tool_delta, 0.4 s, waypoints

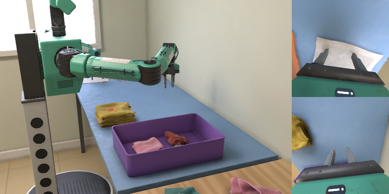R 122 540 1676, 0 100 0, 95 0 32, 35. L -410 707 2428, 0 100 0, -94 0 -33, 78. Base. Camera 740, -1 34 94, 100 2 0

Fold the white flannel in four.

R591530566499500500500 L506500516 B500500500
